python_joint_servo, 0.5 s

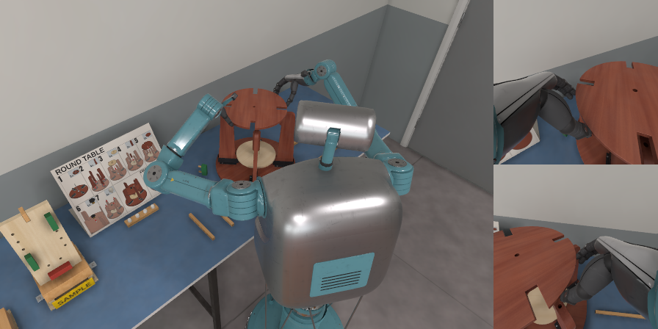R joints 83 11 -31 68 60 -84 33, 648 -43 355, -17 54 -82, 97 26 -3, 75, tips 9 3 124, 18 94 125, 4 91 125. L joints 77 52 -41 117 59 -86 86, 560 210 355, 21 -53 -82, -92 -40 3, 74, tips 10 -3 124, 18 -93 125, 4 -91 125. Torso joints 256. Base. Camera -581 382 1216, 70 -16 -70, -21 -98 2
right.servo_j([1.447, 0.196, -0.533, 1.190, 1.051, -1.466, 0.572])
right.gripper.move(0.075)
right.move_thumb(0.009, 0.003, 0.124)
right.move_index(0.018, 0.094, 0.125)
right.move_middle(0.004, 0.091, 0.125)
left.servo_j([1.345, 0.911, -0.715, 2.040, 1.037, -1.503, 1.503])
left.gripper.move(0.074)
left.move_thumb(0.010, -0.003, 0.124)
left.move_index(0.018, -0.093, 0.125)
left.move_middle(0.004, -0.091, 0.125)
torso.move(0.256)
base.move(0.000, 0.000, 0.000)

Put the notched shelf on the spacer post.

right.servo_j([1.444, 0.191, -0.535, 1.199, 1.056, -1.465, 0.575])
right.gripper.move(0.072)
right.move_thumb(0.015, 0.004, 0.125)
right.move_index(0.021, 0.091, 0.126)
left.servo_j([1.346, 0.905, -0.716, 2.042, 1.039, -1.496, 1.505])
left.gripper.move(0.058)
left.move_thumb(0.015, -0.006, 0.125)
left.move_index(0.021, -0.088, 0.126)
base.move(0.026, -0.028, 0.000)
